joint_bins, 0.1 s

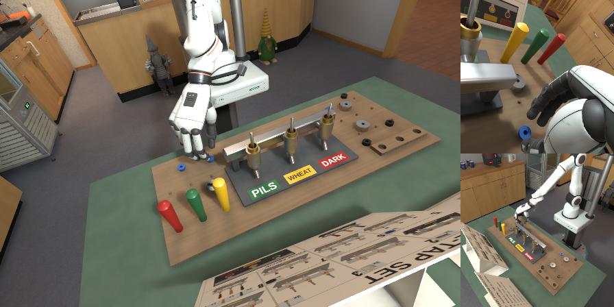R joints 20 2 134 -62 21 71, 510 -210 60, 0 0 -100, 69 -73 0, 30, tips 21 41 177, 34 92 178, 9 92 178, -14 57 94, -30 55 84. Torso joints 462. Base. Camera 1019 -261 518, -69 16 -70, 36 92 -14

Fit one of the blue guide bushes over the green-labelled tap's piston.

128 132 129 114 125 144 56 128 128 128 128 128 128 128 128 128 128 128 128 128 128 128 128 128 128 128
